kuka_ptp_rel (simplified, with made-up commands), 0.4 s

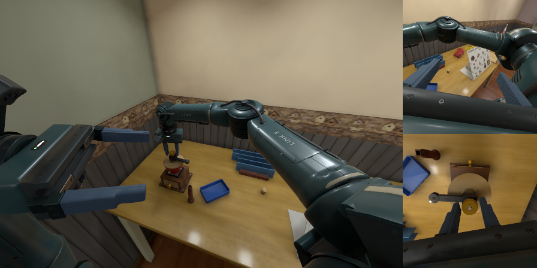R joints 93 12 -106 51 -78 80 -116, 607 -112 196, 1 0 -100, 45 89 1, 37. L joints 40 -8 -6 133 87 -105 172, 290 -14 468, -14 -97 -22, -99 15 -2, 110. Torso joints 464. Base. Camera 111 -37 612, 77 -34 -54, -41 -91 0

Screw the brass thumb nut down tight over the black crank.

R: PTP_REL {A1 -0.91, A2 -0.01, A3 2.07, A4 -0.52, A5 -1.68, A6 1.02, A7 -37.00}
